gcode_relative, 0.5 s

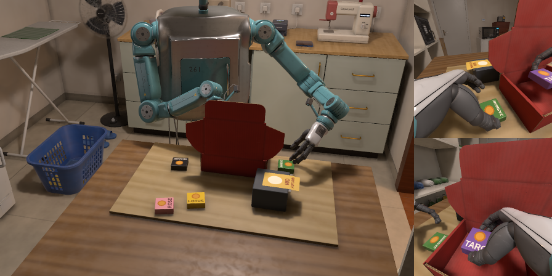R 417 103 115, 20 61 -77, 95 -31 0, 54, tips 15 10 124, 21 78 125, 4 79 125. L 469 283 85, -18 -61 -77, -96 28 0, 75, tips 15 -2 125, 21 -92 125, 4 -92 125. Base. Camera 1666 -152 834, -87 9 -49, 10 99 0

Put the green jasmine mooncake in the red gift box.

T1 G91 G1 X5.3 Y14.9 Z-36.2 A0.0 B0.0 C0.0 S39.0
T1 M100 (thumb) 0.8 0.9 0.2
T2 G91 G1 X-2.1 Y-11.3 Z-32.0 A0.0 B0.0 C0.2 S75.3
T2 M100 (index) 0.0 2.4 -0.8
T2 M100 (middle) 0.0 1.1 0.0
